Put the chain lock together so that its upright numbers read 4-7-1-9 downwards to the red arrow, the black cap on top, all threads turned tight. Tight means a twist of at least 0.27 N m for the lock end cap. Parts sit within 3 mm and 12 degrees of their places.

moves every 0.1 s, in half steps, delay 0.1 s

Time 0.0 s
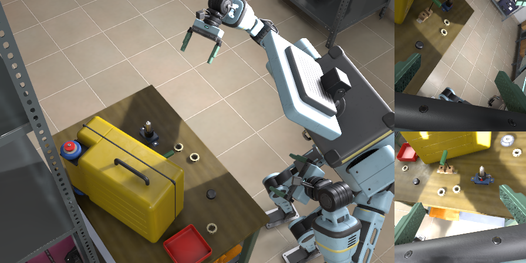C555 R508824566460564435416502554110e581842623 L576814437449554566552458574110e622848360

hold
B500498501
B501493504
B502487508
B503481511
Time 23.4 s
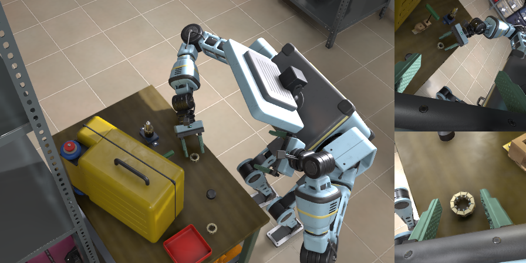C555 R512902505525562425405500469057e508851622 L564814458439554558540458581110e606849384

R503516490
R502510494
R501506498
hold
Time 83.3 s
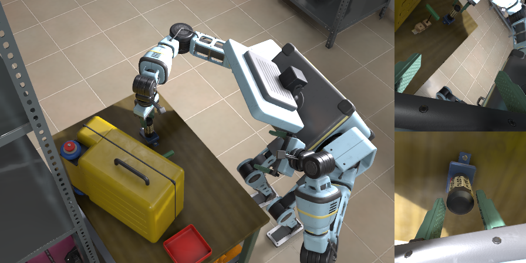C555 R463882531501600499462500407046e493833602 L564814458439554558540458581110e606849384

R500500500499390502500
R500500500499390502500
R500500500500406500488e500500500
R500500500500482500500
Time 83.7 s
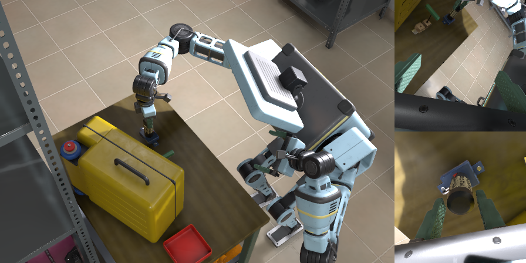C555 R463882531500600500542500409044e493833602 L564814458439554558540458581110e606849384

R499500502500566500500
R500500500502604499500e501496502
R500500500502610499497
R500500500502610501500
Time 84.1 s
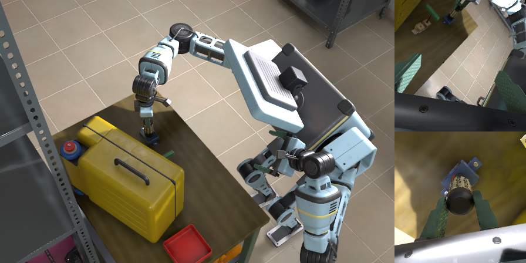C555 R463882531501600500497500400037e493833602 L564814458439554558540458581110e606849384

R500500500502610501497
R499500502502608499497e501494502
R499500502502610499497
R500500500502610499500
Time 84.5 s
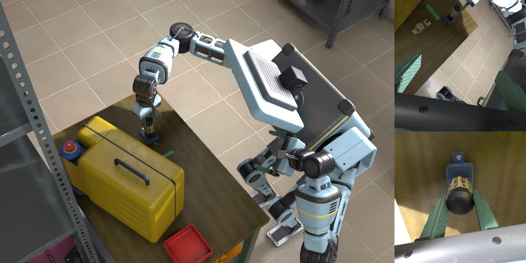C555 R463882531500600499424499435037e494832602 L564814458439554558540458581110e606849384

R500500500502604499500
R500500500501578498500
R500500500501552498500
R500500500501538496497e500492500
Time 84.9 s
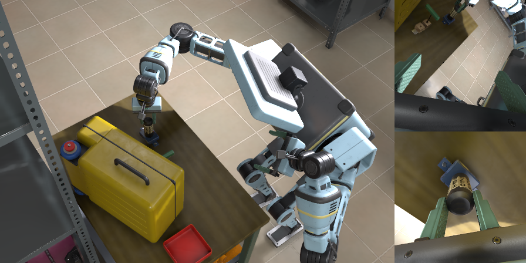C555 R463882531499600499400499496037e494833602 L564814458439554558540458581110e606849384

R500500500501536496500
R500500500501536498500
R500500500501536498500
R500500500501536498500
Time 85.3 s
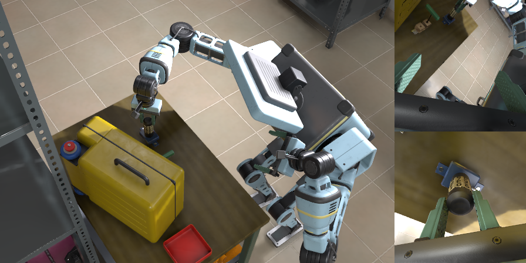C555 R463882531499600500403499524037e494832602 L564814458439554558540458581110e606849384

R500500500501536498500
R500500500501536498500
R500500500501536498500
R500500500501534498500
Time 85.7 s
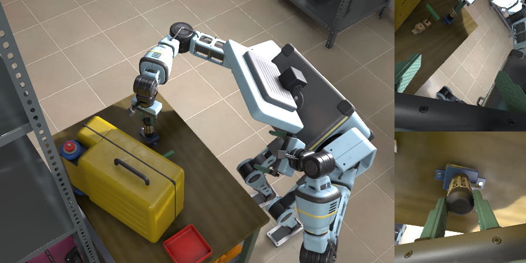C555 R463882531499600500413499550037e493832602 L564814458439554558540458581110e606849384

R500500500499536498500
R500500500498536499500
R500500500500536500500
R500500500501536498500
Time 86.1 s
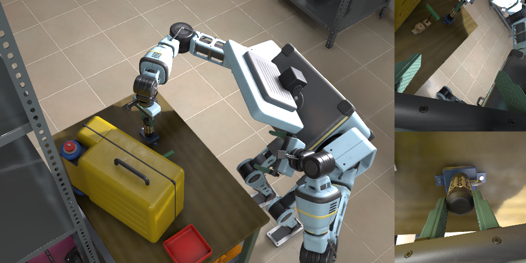C555 R463882531499600500430500572037e493832602 L564814458439554558540458581110e606849384

R500500500501534498500e501496502
R500500500500536500500
R500500500500542500500
R500500500500566500500
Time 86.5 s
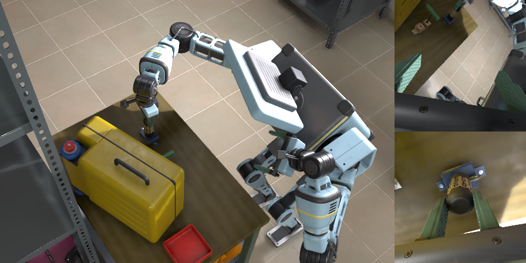C555 R463882531499600500453500588037e493832602 L564814458439554558540458581110e606849384

R500500500500594500500e501496502
R499500502500606500500
R499500502501610498500
R500500500501608498500
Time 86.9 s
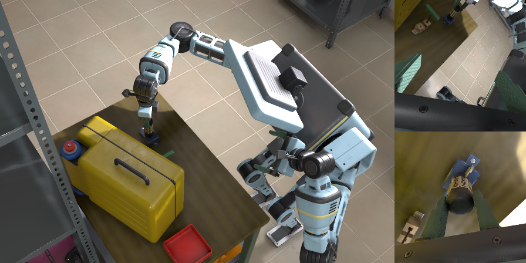C555 R463882531499600500522500598037e494831602 L564814458439554558540458581110e606849384

R500500500502610501500e500496500
R500500500502610499500
R499500502502602499500
R499500502501564498500
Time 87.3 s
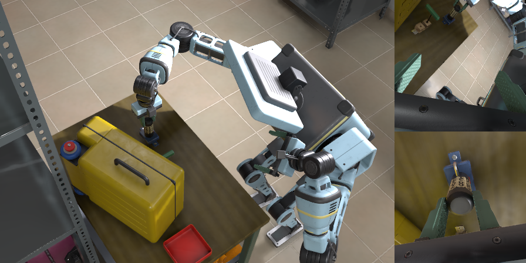C555 R463882531499600500587501550037e494831602 L564814458439554558540458581110e606849384

hold
hold
R500500500502500499500
hold
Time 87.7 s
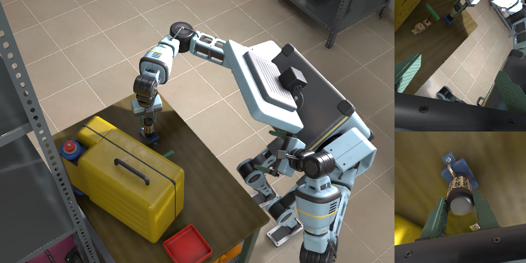C555 R463882531499600500594501533037e494832602 L564814458439554558540458581110e606849384

hold
R499500502501454498510e499494496
R499500502500406500509
R500500500500392500500
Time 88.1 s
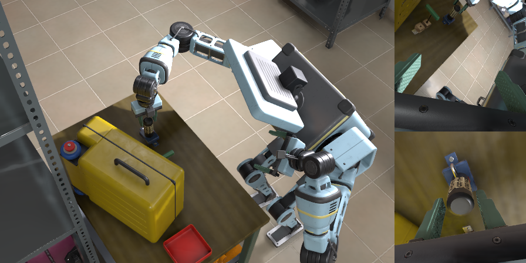C555 R462882532499600500584501555047e494831602 L564814458439554558541458581110e606849384

R501502498500392500500
R499498498498390499500e499498498
R500500500500390500500
R502500501499390502500
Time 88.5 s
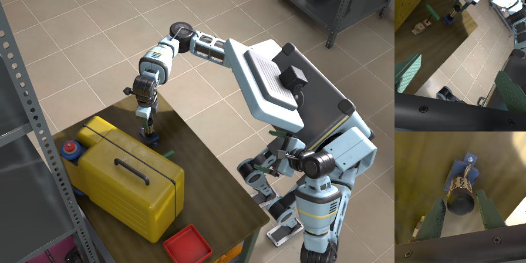C555 R462882531500600500516500599046e493832602 L564814458439554558540458581110e606849384

R502500501500390500500
R500500500498390499500e500496500
R500500500498394499500
R500498500499422502500
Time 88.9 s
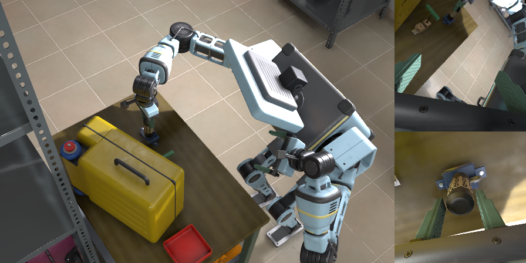C555 R463882531500600500438500578046e493832602 L564814458439554558540458581110e606849384

R500500500499450502500
R500500500500462500500
R500500500500464500500
R500500500500464500500
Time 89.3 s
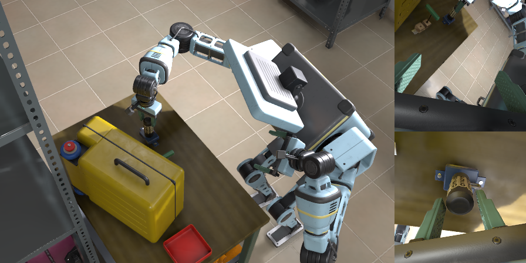C555 R463882531500600500412500548046e494832602 L564814458439554558540458581110e606849384

R500500500500466500500
R500500500500466500500
R500500500498464499500
R500500500498464499500e501496502
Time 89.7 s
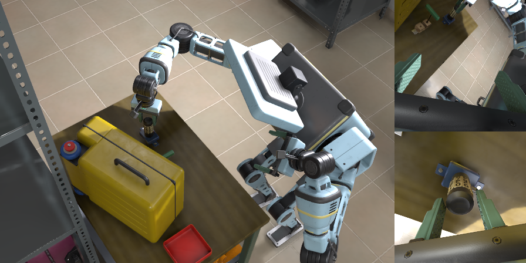C555 R463882531500600500402500522046e493833602 L564814458439554558540458581110e606849384

R500500500500464500500
R500500500500464500500
R500502500500460500500
R500500500500434500500
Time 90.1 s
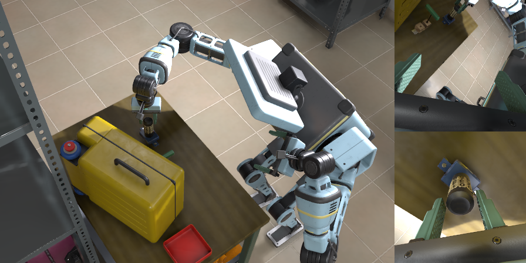C555 R463882531500600499400500493046e493832602 L564814458439554558540458581110e606849384

R500500500499406502500e500498500
R500500500498392501500
R500500500498390499500
R500500500500392500500
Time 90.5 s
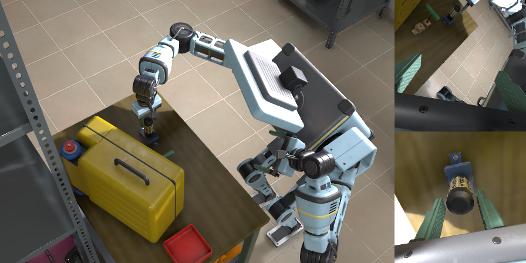C555 R463882531500600499422500438046e493832602 L564814458439554558540458581110e606849384

R500500500499390502500e500496500
R500500500499390502500
R500500500500404500488
R500500500500476500500
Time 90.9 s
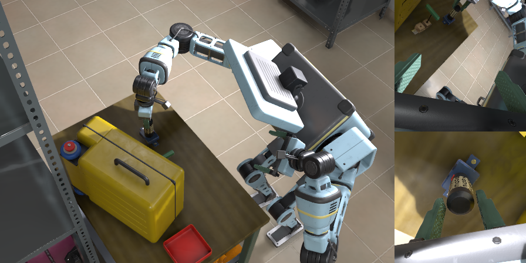C555 R463882531500600500502500400046e493833602 L564814458439554558540458581110e606849384

R500500500500554500500
R500500500501590498500e501496502
R500500500501598498500
R500500500502598501500
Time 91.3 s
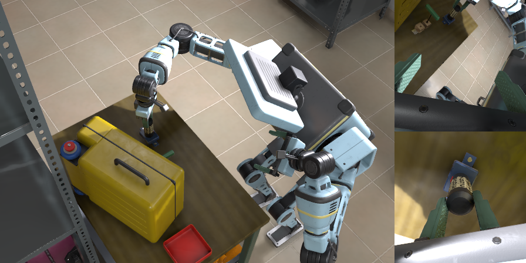C555 R463882531501600500465500406037e493833602 L564814458439554558540458581110e606849384

R500500500502598499500
R500500500502596499500e501494502
R500500500502594499500
R500500500501596498500
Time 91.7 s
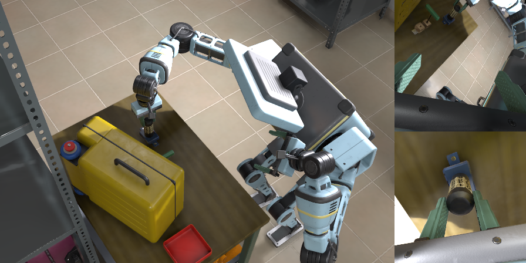C555 R463882531500600499411499454037e494832602 L564814458439554558540458581110e606849384

R500500500501592498500
R500500500501568496500
R500500500501544496500
R500500500501534498500
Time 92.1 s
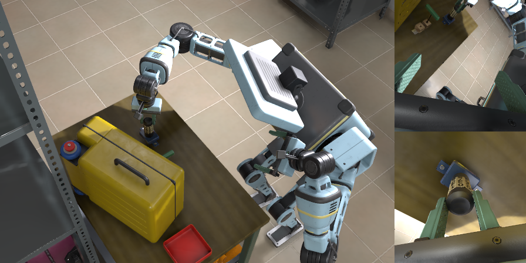C555 R463882531499600499401499511037e494833602 L564814458439554558540458581110e606849384

R500500500501532498500
R500500500501532498500e501492502
R500500500499532498500
R500500500499532498500
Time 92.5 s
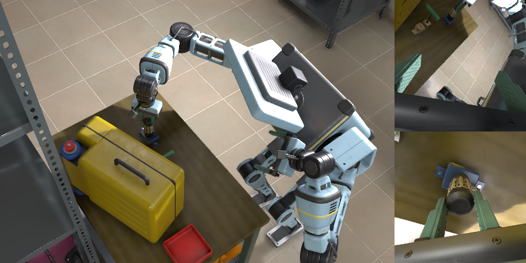C555 R463882531499600500407499536037e494832602 L564814458439554558540458581110e606849384

R500500500501532498500
R500500500499530498500
R500500500499530498500
R500500500499532498500
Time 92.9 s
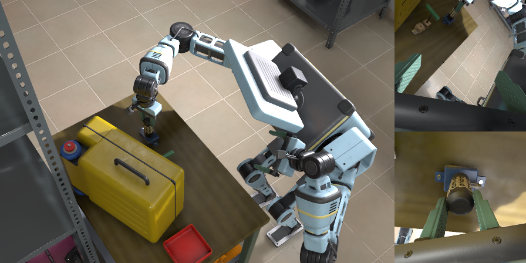C555 R463882531499600500418499557037e494832602 L564814458439554558540458581110e606849384

R500500500499536498500
R500500500499558498500
R500500500499580498492
R500500500499574498500e501494502
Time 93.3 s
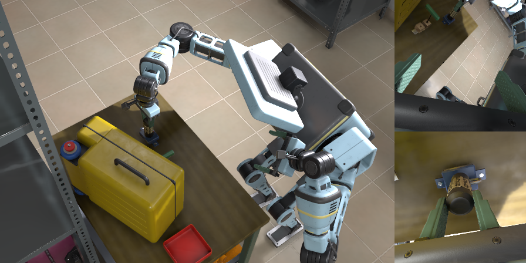C555 R463882531499600500438499579037e494832602 L564814458439554558540458581110e606849384

R500500500499558498500
R500500500499548498500
R500500500501548498504
R500500500500548500500
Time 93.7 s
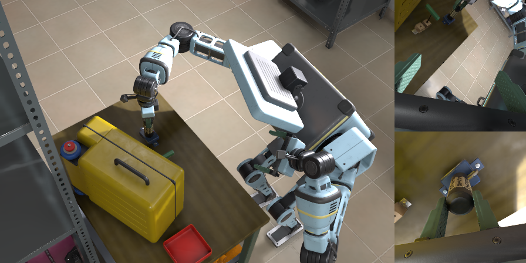C555 R463882531499600500482500598037e494831602 L564814458439554558540458581110e606849384

R500500500500546500500
R499500502500548500500
R499500502500546500500
R500500500500488500500
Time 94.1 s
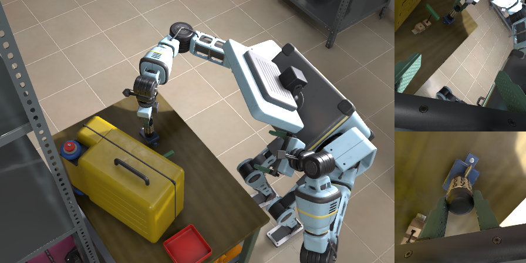C555 R463882531499600500521500598037e493832602 L564814458439554558540458581110e606849384

hold
hold
hold
hold
R500500500500510500490
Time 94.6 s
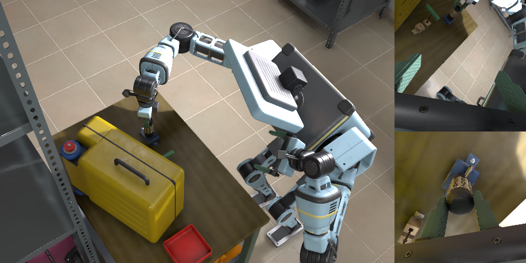C555 R463882531499600500513500599037e493832602 L564814458439554558540458581110e606849384

R500500500500524500500
R500500500500532500500
R500500500500532500500
R500500500500522500500
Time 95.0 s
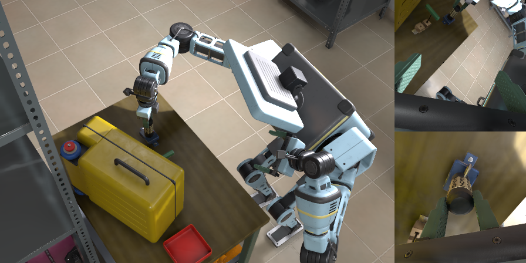C555 R463882531499600500526500597037e493832602 L564814458439554558540458581110e606849384

hold
hold
R500500500500506500529
hold
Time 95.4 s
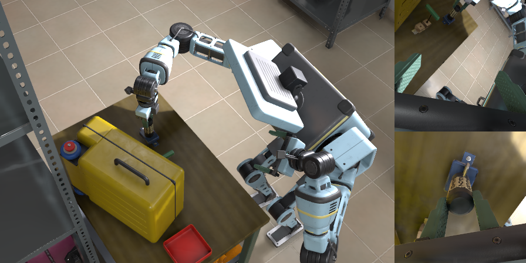C555 R463882531499600500533500594037e493832602 L564814458439554558540458581110e606849384

hold
hold
hold
hold
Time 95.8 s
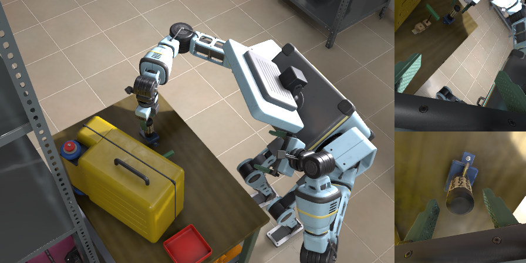C555 R463883531499600500535500594066e493832602 L564814458439554558540458581110e606849384

R500498500500500500511
R500488500
R500476500
R502462501499500502500
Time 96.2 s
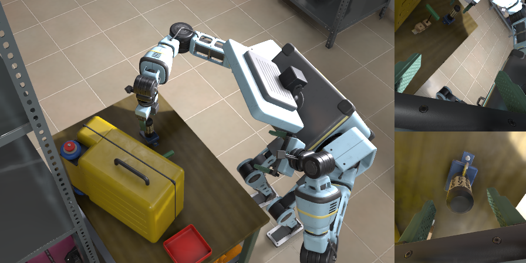C555 R463881531499600500535500594077e493832602 L564814458439554558540458581110e606849384

R504452501498500508500e505478510
R510446503495500517500
R517450507493500523500
R528458512490500528500
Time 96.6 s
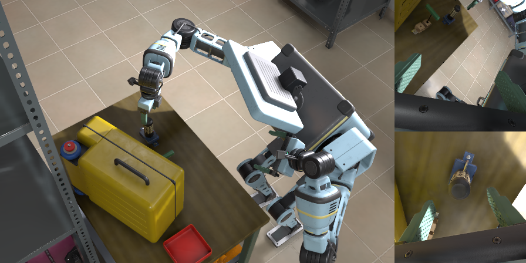C555 R464872532492600498535504594077e495828604 L564814458439554558540458581110e606849384

R537468515488500534500
R541478516488502534500
R540488513489502532500
R530494511492500529500
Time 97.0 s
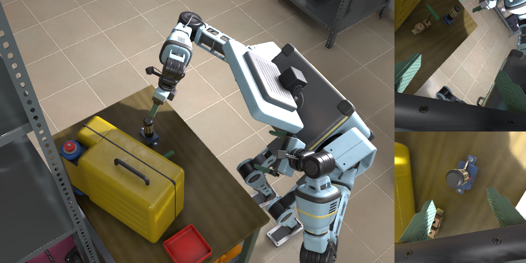C555 R473864535466593489532523592077e501828614 L564814458439554558541458581110e606849384

R521496508494500521500
R510498503497500510500
hold
hold
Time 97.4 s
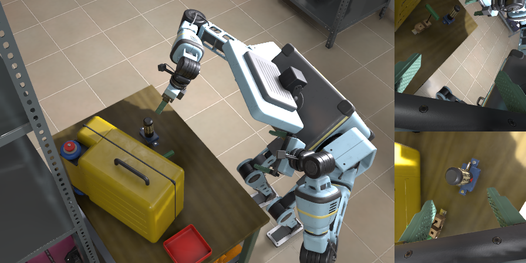C555 R476863536454587485528530591077e505830620 L564814458439554558540458581110e606849384

hold
hold
hold
hold
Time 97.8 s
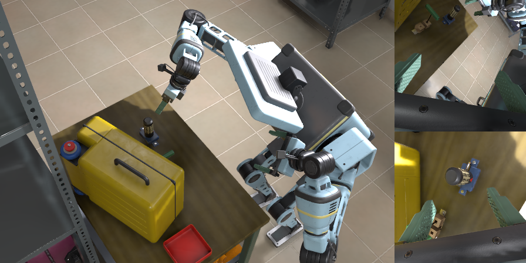C555 R476863536454587485528530591077e505830620 L564814458439554558540458581110e606849384

hold
hold
hold
hold
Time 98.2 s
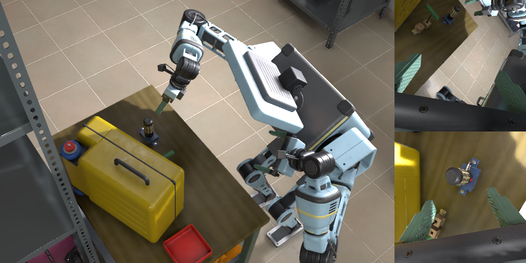C555 R476863536454588485528530591077e505830620 L564814458439554558540458581110e606849384

done
